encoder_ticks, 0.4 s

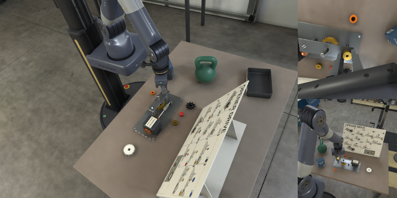R joints 24 35 105 0 39 -46, 405 -152 818, 0 0 -100, -37 93 0, 22. Torso joints 451. Base. Camera 754 -677 1541, -42 48 -77, 86 48 -17
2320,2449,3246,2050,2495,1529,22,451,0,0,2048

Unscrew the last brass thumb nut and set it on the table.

2316,2449,3246,2044,2495,1002,0,451,0,0,2048
